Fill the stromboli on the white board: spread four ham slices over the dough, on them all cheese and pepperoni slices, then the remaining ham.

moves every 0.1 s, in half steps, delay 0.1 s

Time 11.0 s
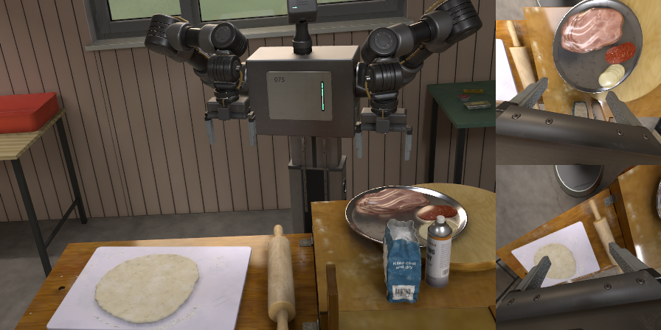C525 R476652609500600500596500471110e432581652 L575658580500600500596500471110e628579612

hold
B500500503
B500500512
B500500524
L504500500 B500500537
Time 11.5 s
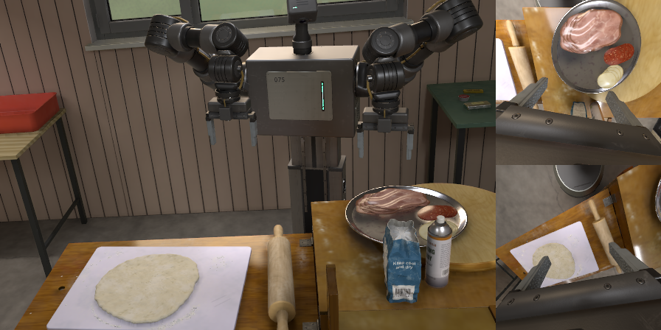C525 R477652608500600500596500473110e433581651 L577658581500600500596500473110e629579613

R506500499 B500500547
B500500557
R504498500 B500500565
L501500502 B500500572
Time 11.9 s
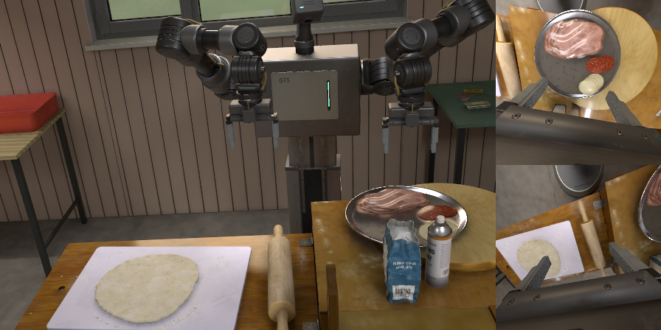C525 R494652600500600500599500487110e442581638 L597658587500600500599500487110e641579625

L501500502 B500500578
R503500501 B500500582
L503500503 B500500582
B500500582
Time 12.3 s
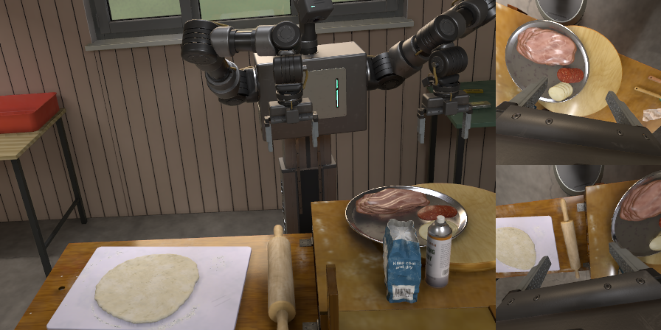C525 R521652593500600500600500509110e461581619 L624658604500600500600500509110e659579650

B500500580
B500500575
B500500569
R496500500 L497498499 B500500561
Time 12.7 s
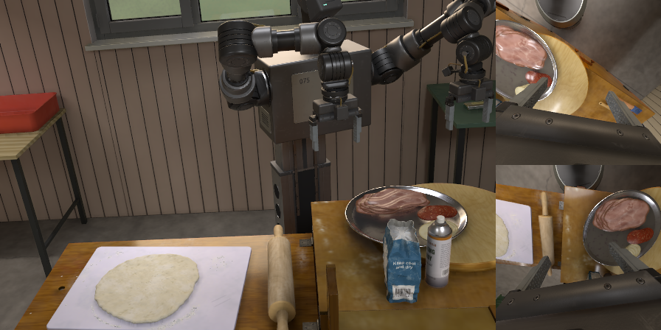C525 R549652592500600500595500531110e486581604 L647658626500600500595500531110e671579679

B500500553
B500500542
L497500499 B500500530
R496500500 L495500498 B500500518
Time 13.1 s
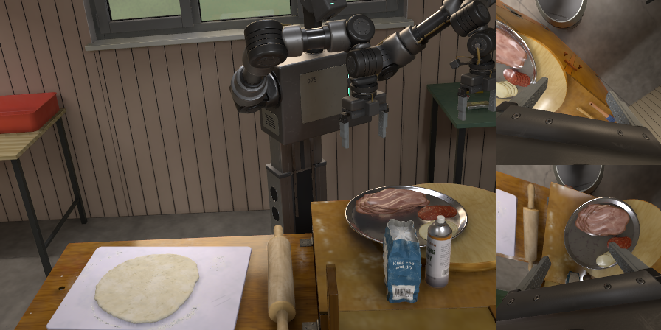C525 R566652595500600500590500544110e504581597 L659658642500600500590501544110e675579700

B500500508
R495500498 L496498495 B498500507
B494500516
B490500529
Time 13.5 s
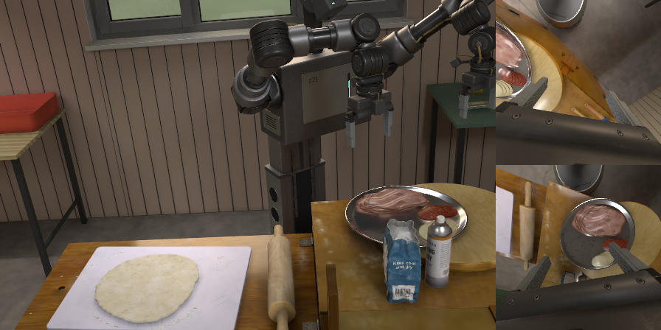C525 R569652596500600500588500547110e508581596 L660658645500600500588500547110e675579705

R503496507 L502500510 B486500540
B483499550
R503498507 B480499559
L500498504 B478499566
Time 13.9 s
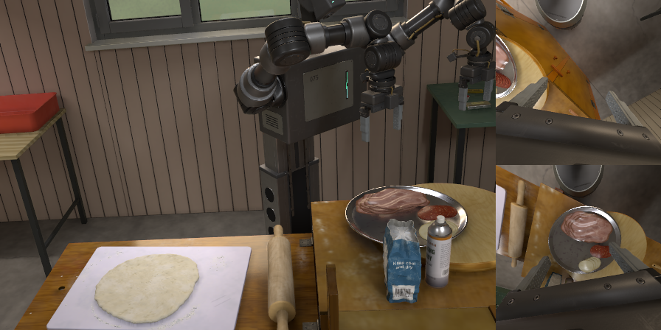C525 R581652606500600500582500558110e518581598 L665658667500600500582500558110e673579724

B475498571
L498498501 B473498578
R499498503 B472498581
B472498582
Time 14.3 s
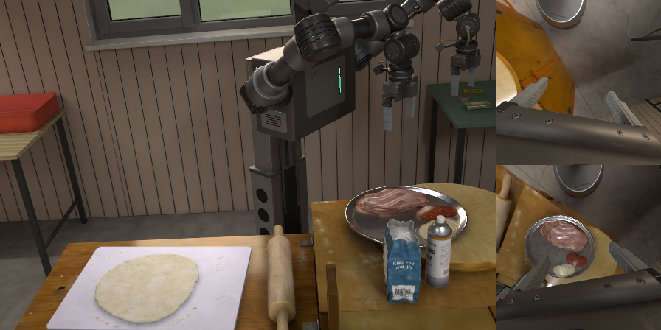C525 R597652626500600500568500574110e537581605 L667658703500600500568500573110e663579760

B471498585
B471498584
B472498581
B474498577
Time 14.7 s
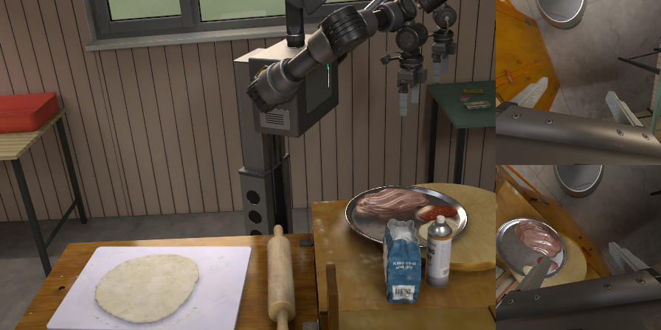C525 R611652653500600500548500588110e557581617 L660658744500600500548500587110e642579798

B476498570
B478498563
B481499555
L500500496 B484499546
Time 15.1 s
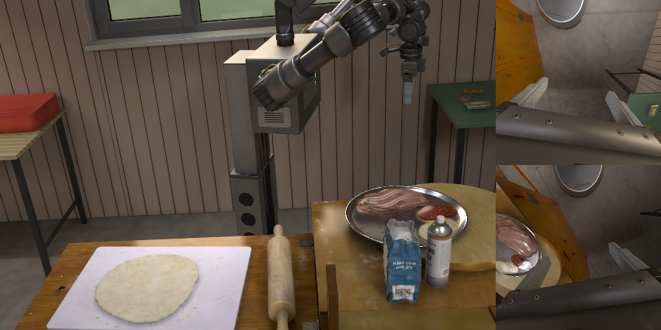C525 R616652677500600500530500595110e572581632 L646658776500600499530501595110e617579826

B487499537
R500500496 L502500495 B491499527
B495499516
R500502496 L502500495
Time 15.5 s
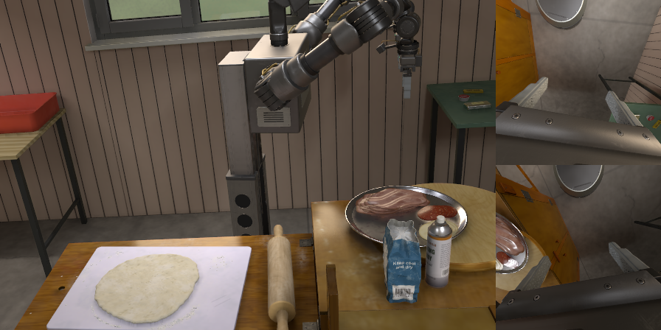C525 R617652689500600500520500598110e578581641 L637658790500600499521500598110e601579839

hold
hold
hold
R498498501
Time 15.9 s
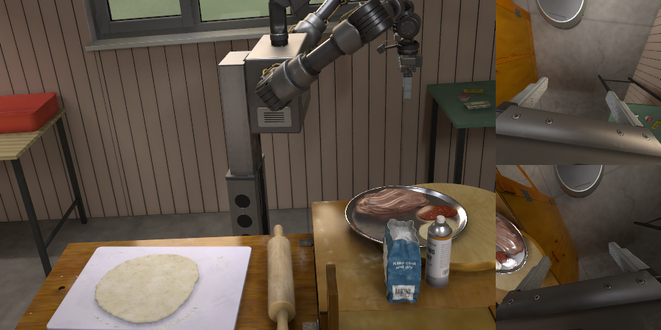C525 R617652688500600500520500598110e578581641 L637658790500600500520500598110e600579840

L499500503
hold
hold
hold
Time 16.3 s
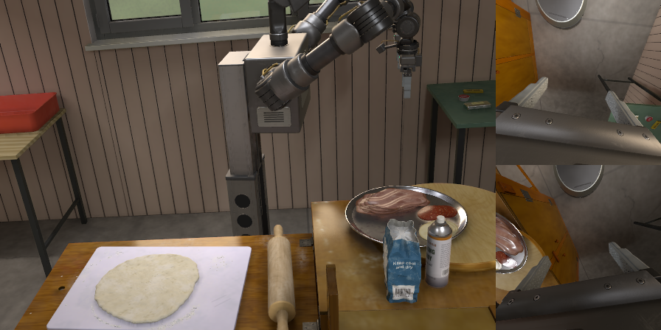C525 R617652689500600500520500598110e578581641 L637658790500600500520500598110e600579840

hold
hold
B500500500
hold
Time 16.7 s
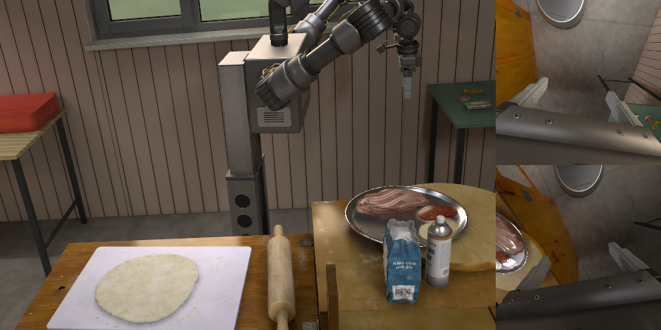C525 R617652688500600500520500598110e578581641 L637658790500600500520500598110e600579840

R498498496502500499500
R497496493504500500500
R494494492
R492494491506498499500
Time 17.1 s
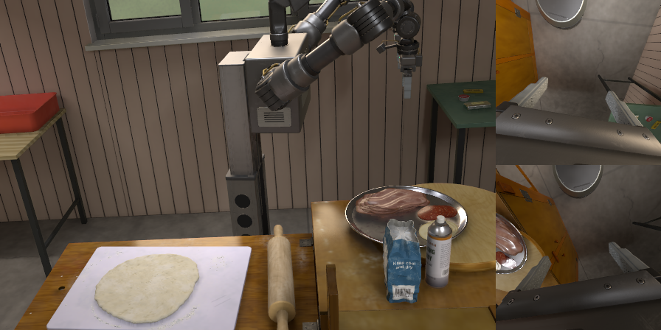C525 R617652688500600502520498598110e578581640 L637658790500600500520500598110e600579840

R490492487508498499500
R489490483511498500500
R488488481511498500500
R486486478513498499500
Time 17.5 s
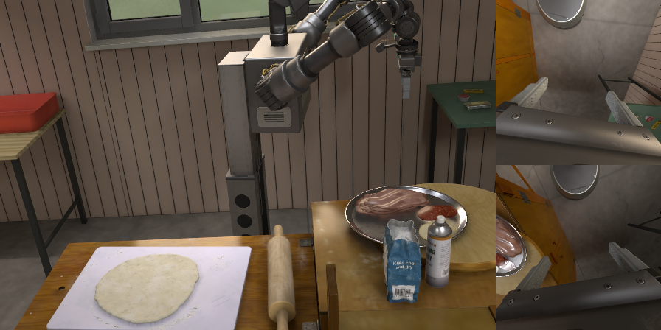C525 R615650685500600507519493598110e575582634 L637658790500600500520500598110e600579840

R484484477514496498500
R480482474517496499500
R477482471517496499500
R476482469518496497500
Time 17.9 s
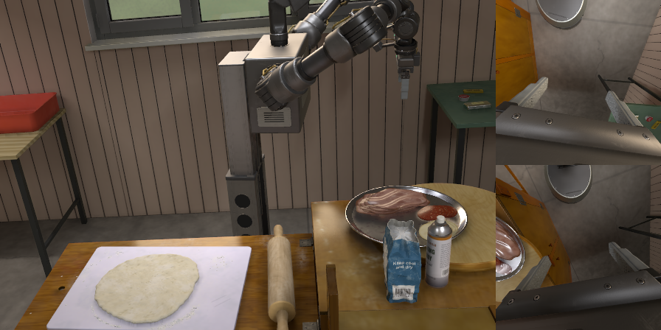C525 R612647681501599517516483597110e570584625 L637658790500600500520500598110e600579840

R473482466517496495500
R470480465519496494500
R467480462521496493500
R464478461521496493500
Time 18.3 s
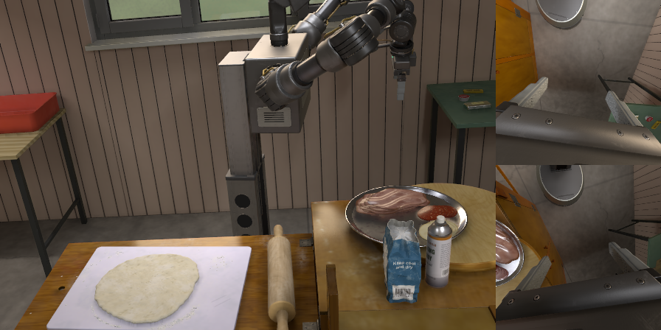C525 R607643674504596529513471595110e562588613 L637658790500600500520500598110e600579840

R459480459522496491500
R455480456521496489500
R451482456521494487500
R448482455521494487500
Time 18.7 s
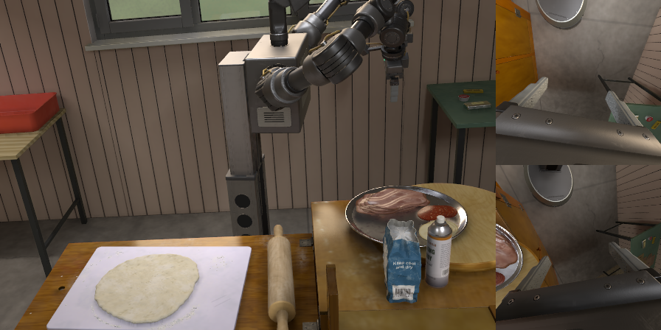C525 R599640666509590542508457590110e549595599 L637658790500600500520500598110e600579840

R444484454522496484500
R440488456521496482500
R436492456520496481500
R434494456517498480500
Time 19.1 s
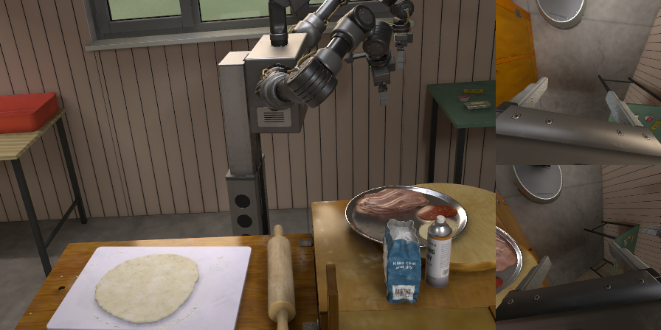C525 R588637657517582555500445583110e531605587 L637658790500600500520500598110e600579840

R430498458517498478500
R428500463514500477500
R425506467514500477500
R424512469511500476500
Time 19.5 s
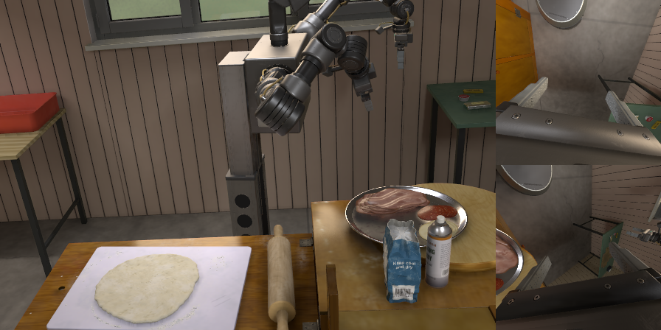C525 R575637650529572563490437577110e510620581 L637658790500600500520500598110e600579840

R423518472508500473500
R428526470502498469500e377586522
R440532467492496466500e381564531
R462532462482492468500e404530534
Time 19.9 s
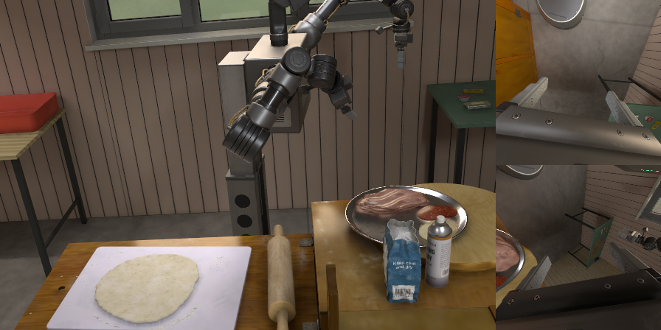C525 R561641644542563566477437574110e487638582 L637658790500600500520500598110e600580840

R482526462476488473500e434498524
R497524462474486479500e456478514
R504522464471486482500e471468513
R503520462469484483500e473462509
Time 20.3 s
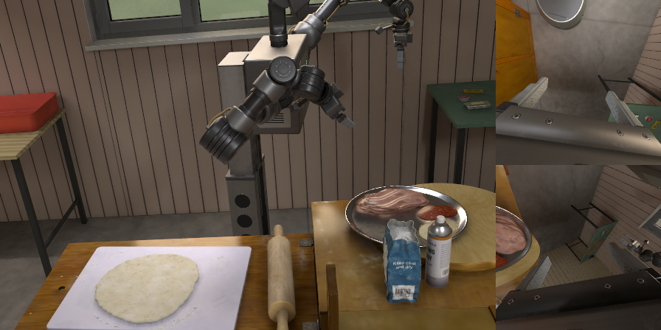C525 R557646637548564560462454580110e472640587 L637658790500600500520500598110e600580840

R501522461467482484500e477458512
R498518460466480486500e480454509
R499518461464478487500e482450510
R500518463463478490500e493450509
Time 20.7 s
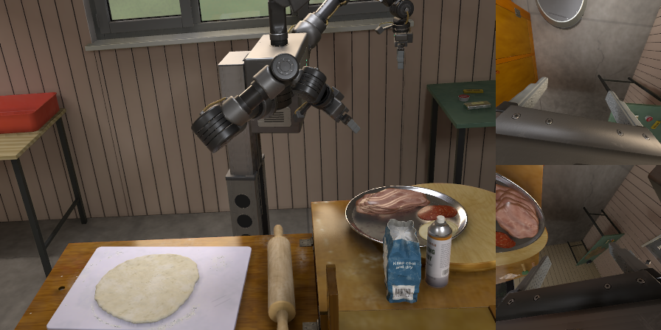C525 R557650629548571551448477582110e467632589 L637658790500600500520500598110e600579840

R501516462463474490500e495448509
R501514462462472492500e499444507
R500514465463470494500e503444507
R501514467464468496500e510440509
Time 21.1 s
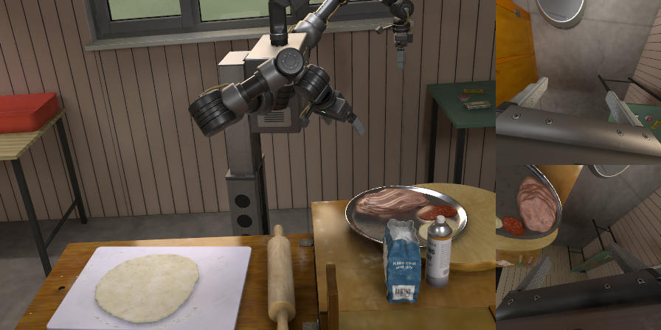C525 R557653622545580540433500574110e466622591 L637658790500600500520500598110e600579840

R502512469464466496500e514446507
R505512470464464498500e520444507
R505512472465462500500e524446505
R509512475466462501500e530446505
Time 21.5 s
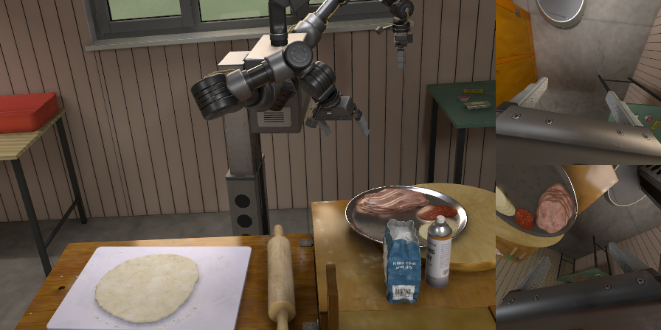C525 R558655616538587530418517555110e469611593 L637658790500600500520500598110e600579840

R510510476468460503500e535448505
R511510480469458504500e538450503
R512512482471458504500e543456504
R515514483474458505500
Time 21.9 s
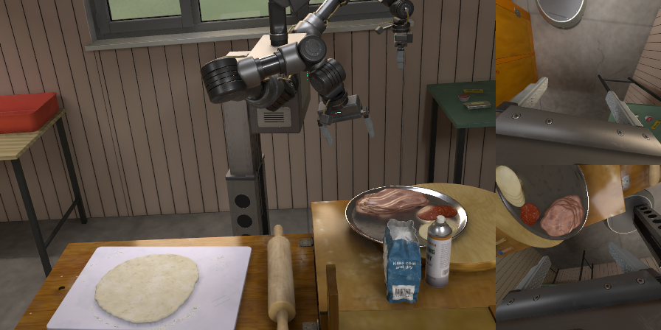C525 R560657611530593520406524526110e475601593 L637658790500600500520500598110e600579840

R515514485476456506500
R517514489478456505500e548468501
R518514492479456507500e550470500
R519516494481458506500e551478498
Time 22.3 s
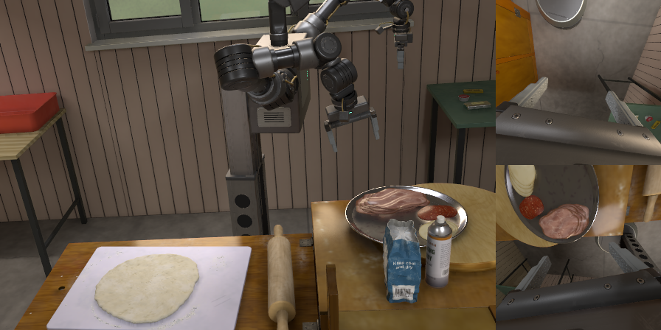C525 R563660609521597513403522494110e484593594 L637658790500600500520500598110e600579840

R519518494483458507500e552480500
R518518497485460506500e549486499
R519518498488462507500e549486499
R520518500490462507500e549488499
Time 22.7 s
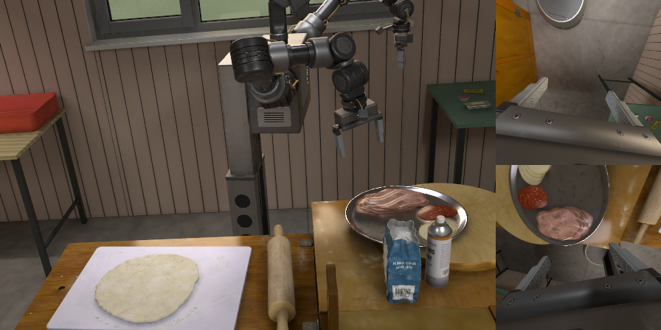C525 R566663608514599507407515465110e494589594 L637658790500600500520500598110e600580840

R518520501490464507500e548492499
R516520502492466506500e543496499
R517518504493468505500e541498500
R515518505494468507500e539498499
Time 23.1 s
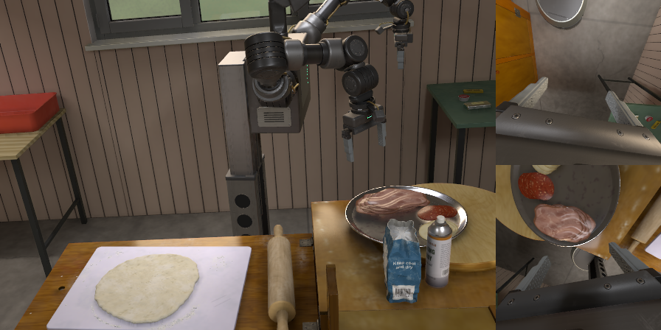C525 R570667608508600503418508444110e503587594 L637658790500600500520500598110e600579840

R513518505496470506500e537500500
R513518505496474506500e532502497
R512516503497478503500e528502499
R510514504497480503500e528504499
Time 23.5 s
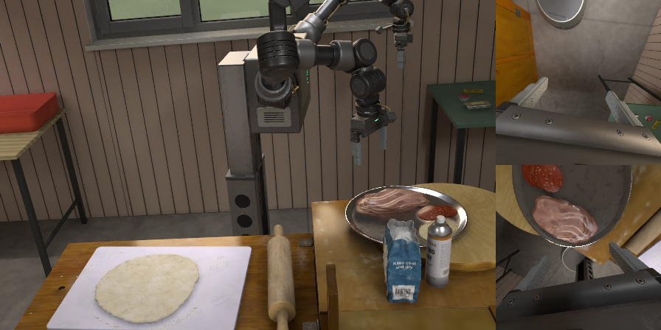C525 R573671609503600501430503429110e511587594 L637658790500600500520500598110e600579840

R509512505497482503500e523502499
R507510506499484503500e519504498
R506510504499488503500e515502500
R503508503499490503500e511502500
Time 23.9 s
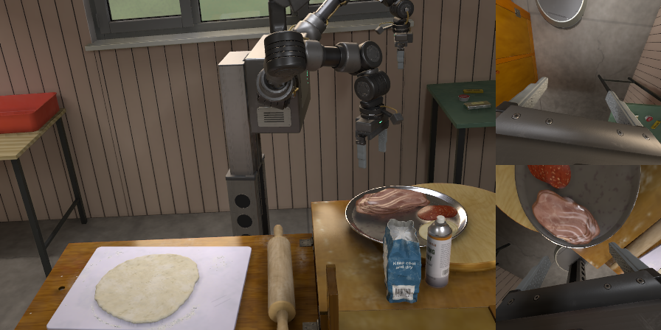C525 R574673610501600500439501421110e516587594 L637658790500600500520500598110e600579840

R503504501
R501502502500496500500
hold
hold
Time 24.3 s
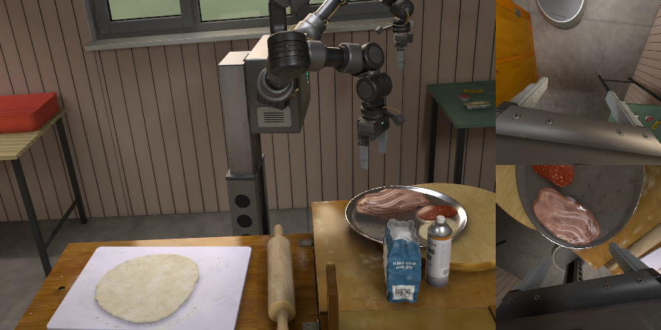C525 R575674610500600500442500419110e518588594 L637658790500600500520500598110e600579840

hold
R500504500 L500504500
R500516500e502516499 L500516500e500516500
R500534500e502534499 L500534500e500534500
R500548500e500548500 L500548500e500548500
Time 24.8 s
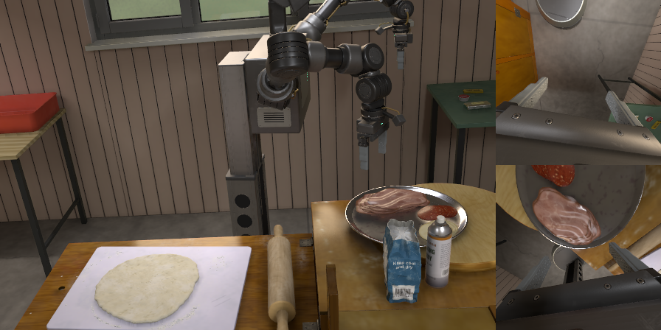C525 R575675610500600500442500419110e517589593 L637659790500600500520500598110e600580840

R500548500e500548500 L500548500e500548500
R500538500e500540500 L500538500e497540499
R500520500e501524502 L500522500e497524499
hold
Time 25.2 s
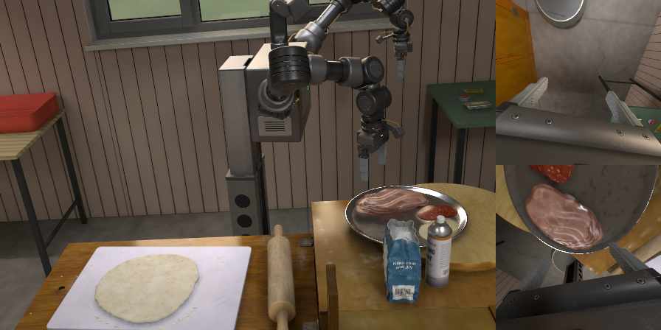C525 R575684610500600500442500419110e517598593 L637668790500600500520500598110e600589840

L498500501
hold
hold
hold
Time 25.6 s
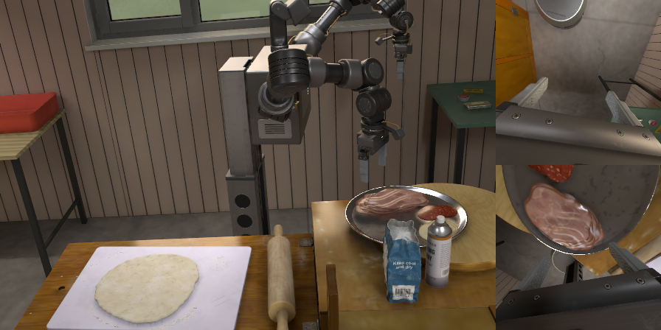C525 R575685610500600500442500419110e517599594 L637669790500600500520500598110e600590840

R499510494500500500488
R502522484500500500460
R503540471500500500462
R506552458500500500460
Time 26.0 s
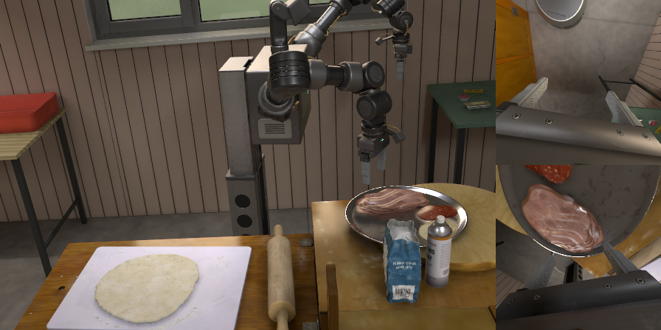C525 R575687608500600500442500419084e518600593 L637669790500600500520500598110e600590840

R506560452500500500462
R508560451498500501464
R505548461
R502534475
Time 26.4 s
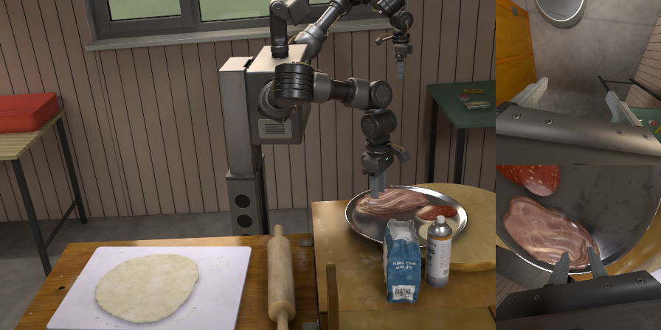C525 R576698600500600500442500419027e520606590 L637669790500600500520500598110e600590840

R501516487
hold
hold
hold
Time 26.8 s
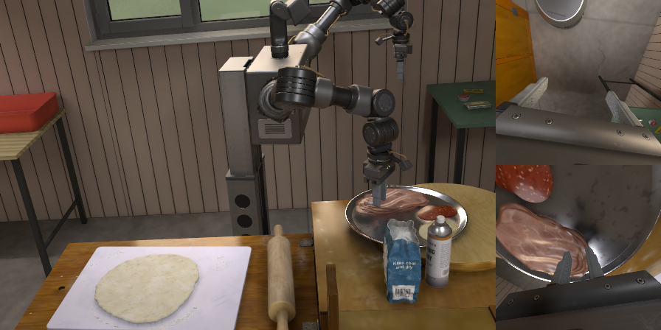C525 R577702597500600500442499419027e521609589 L637669790500600500520500598110e600590840

R501500502500502500500
R502500504500506500500
R502502504502510499500
R502502504502514499500
R502502504500514500500
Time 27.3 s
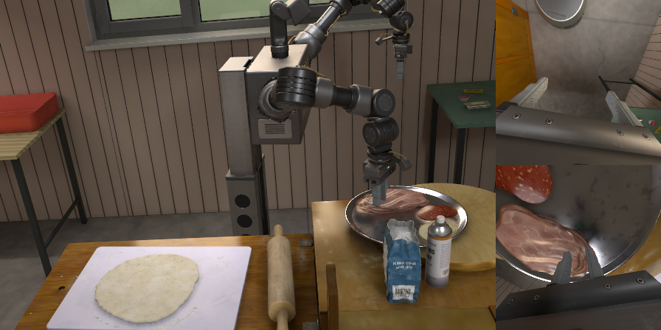C525 R577702597500600500439500421027e521609589 L637669790500600500520500598110e600590840

R502502504500514500500
R502502504500514500500
R502502504500514500500
R501502502500514500500
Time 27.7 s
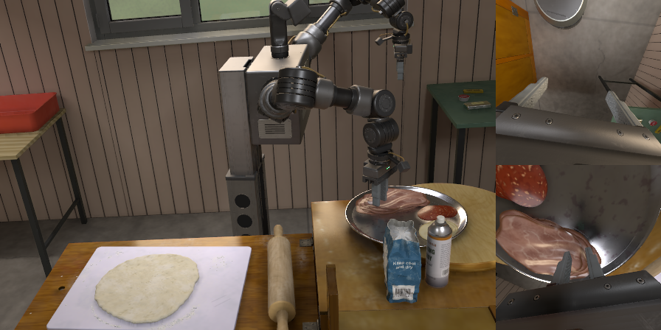C525 R577702598500600500432500427027e521609588 L637669790500600500520500598110e600590840

R501504502500514500500
R501504502500514500500
R500504504500514500500
R500504504500514500500
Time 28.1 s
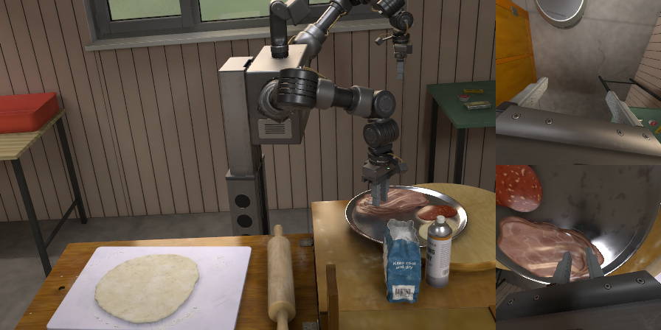C525 R578703598500600500425500433027e522609588 L637669790500600500520500598110e600590840

R500506504500510500500
R501508502500506500500
R500510500
R500512500
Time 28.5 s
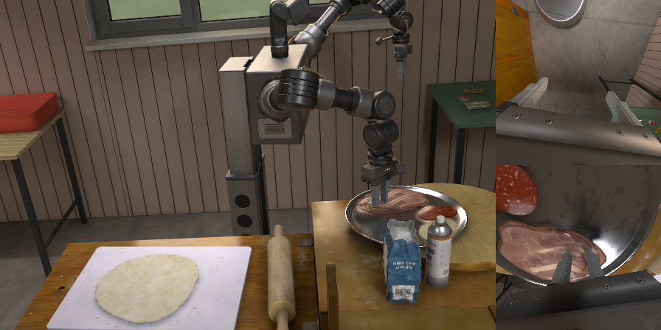C525 R578704599500600500421500439027e522610588 L637669790500600500520500598110e600590840

R500512500
R500512500
R500500500
hold
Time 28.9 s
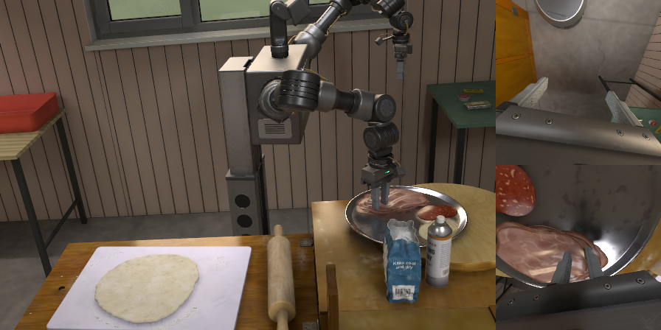C525 R578706599500600500421500439026e523611588 L637669790500600500520500598110e600590840

hold
hold
hold
hold
hold
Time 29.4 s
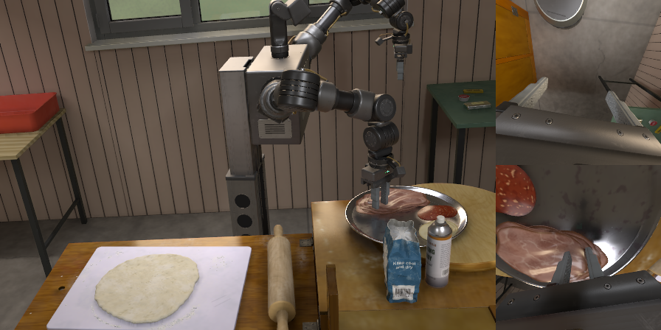C525 R578705599500600500421500439027e523610588 L637669790500600500520500598110e600590840

R500504500
R506504504
R510504509500500500473
R510502509
hold
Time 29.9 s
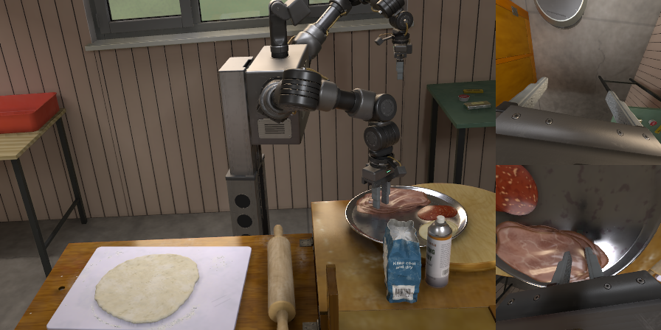C525 R579706600500600500421500439025e524610588 L637669790500600500520500598110e600590840

hold
hold
hold
R499502498
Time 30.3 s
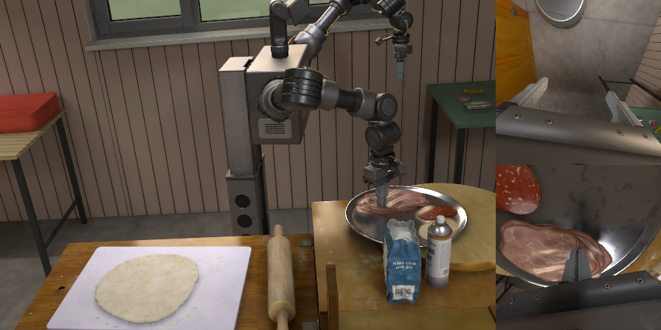C525 R579706601500600500421500439002e524610589 L637669790500600500520500598110e600590840

R499494498
R500482500
R505460502
R509446507
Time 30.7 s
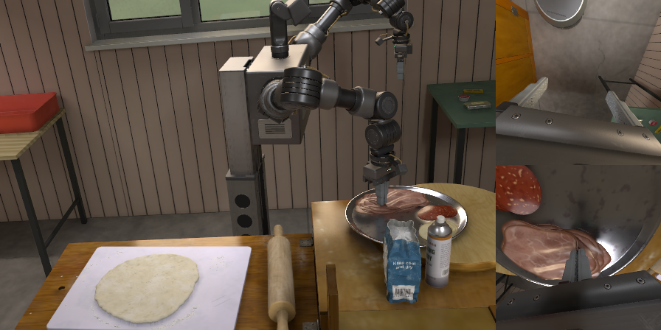C525 R579704600500600500421500439002e524609589 L637669790500600500520500598110e600590840

R509456507
hold
hold
hold
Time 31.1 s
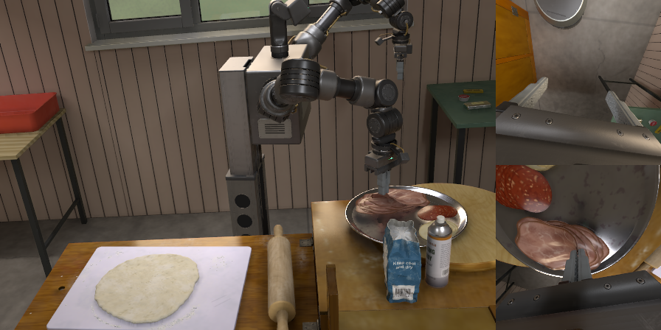C525 R581697602500600500421500439002e524605591 L637669790500600500520500598110e600590840

hold
hold
R498482501
R496460500
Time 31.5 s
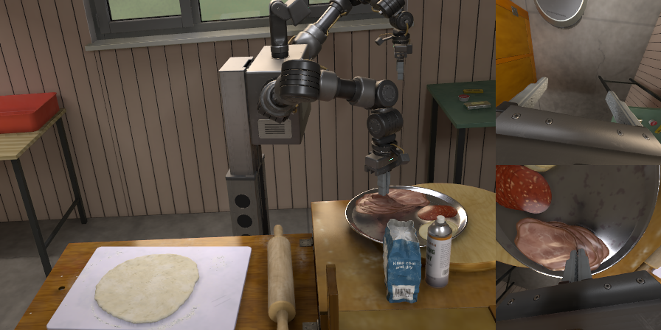C525 R581697601500600500421500439002e524605591 L637669790500600500520500598110e600590840

R491422495
R483392490e462430538
R469370483e447408555
R449372472e435412558
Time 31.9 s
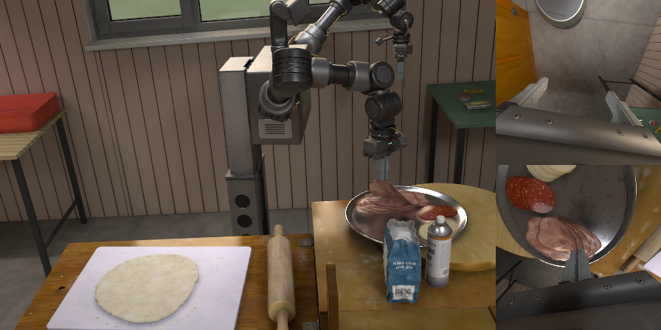C525 R579681600500600500421501439002e519598594 L637669790500600500520500598110e600590840

R417398453500502500500e414436547
R389432432500506500500e400456540
R365474418501514502500e391482529
R353504415499522503500e393498524
